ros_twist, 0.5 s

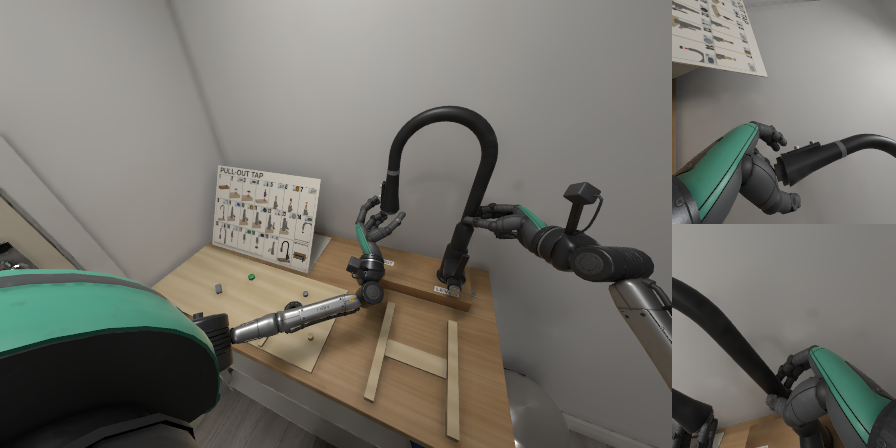R 631 20 1031, 15 90 -40, 99 -16 2, 19, tips 24 29 123, 25 63 125, 6 62 124, -10 43 56, -22 42 51. L 592 212 1029, 81 -30 51, -34 -94 -1, 71, tips 10 -4 124, 22 -90 125, 5 -90 125, -14 -53 120, -28 -60 109. Base. Head 32 31. Camera 117 48 1340, 67 46 -59, 53 -84 -5

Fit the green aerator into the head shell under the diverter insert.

right_twist: {linear: {x: 0.000, y: 0.000, z: 0.010}, angular: {x: 0.00, y: 0.00, z: 0.00}}
right_gripper: {position: 0.004}
right_thumb: {thumb_x: 0.000, thumb_y: 0.000, thumb_z: 0.000}
right_index: {index_x: 0.000, index_y: 0.000, index_z: 0.000}
right_middle: {middle_x: 0.000, middle_y: 0.000, middle_z: 0.000}
right_ring: {ring_x: 0.000, ring_y: 0.000, ring_z: 0.000}
right_little: {little_x: 0.000, little_y: 0.000, little_z: 0.000}
left_twist: {linear: {x: 0.000, y: 0.001, z: -0.013}, angular: {x: 0.00, y: 0.00, z: 0.00}}
left_gripper: {position: 0.071}
left_thumb: {thumb_x: 0.000, thumb_y: 0.000, thumb_z: 0.000}
left_index: {index_x: 0.000, index_y: 0.000, index_z: 0.000}
left_middle: {middle_x: 0.001, middle_y: -0.002, middle_z: 0.000}
left_ring: {ring_x: 0.000, ring_y: 0.000, ring_z: 0.000}
left_little: {little_x: 0.000, little_y: 0.000, little_z: 0.000}
cmd_vel: {linear: {x: 0.000, y: 0.000}, angular: {z: 0.000}}
head: {pan: 0.00, tilt: 0.00}
